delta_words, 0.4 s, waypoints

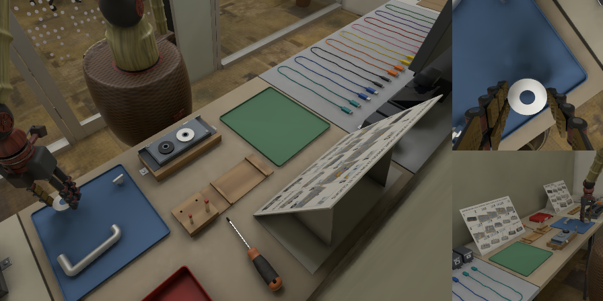R -424 602 338, 0 100 0, -100 0 -6, 51. Base. Camera 1479, -1 77 63, 100 1 0

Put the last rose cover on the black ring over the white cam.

R right 133 up 32 away 92 cw 4 close 10 B500500500
